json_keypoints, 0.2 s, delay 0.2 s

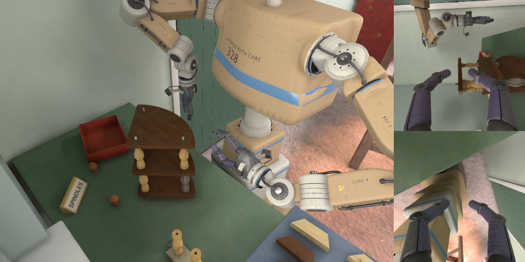R 189 -215 77, -1 0 -100, -29 -96 0, 37, tips 0 -27 146, 0 27 147. L 313 134 253, 9 -100 0, 0 0 -100, 34, tips 0 26 146, 0 -25 146. Base. Camera 687 590 802, -42 -62 -66, -83 56 0
{"right": {"points": [190.1, -215.1, 197.0, 197.6, -187.8, 77.0, 181.1, -242.3, 77.1], "thumb": [0.0, -27.0, 145.9], "index": [0.0, 26.6, 146.6]}, "left": {"points": [301.8, 254.0, 253.0, 312.8, 134.5, 225.9, 312.8, 134.5, 279.7], "thumb": [0.0, 25.5, 145.8], "index": [0.0, -24.9, 146.3]}, "base": [0.0, 0.0, 0.000]}

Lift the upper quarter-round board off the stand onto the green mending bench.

{"right": {"points": [190.1, -215.4, 197.0, 197.6, -188.0, 77.0, 181.0, -242.5, 77.0], "thumb": [0.0, -27.3, 145.8], "index": [0.0, 27.0, 146.5]}, "left": {"points": [370.1, 279.5, 260.0, 365.8, 159.5, 233.0, 365.7, 159.6, 287.3], "thumb": [0.0, 25.6, 145.8], "index": [0.0, -25.6, 146.2]}}
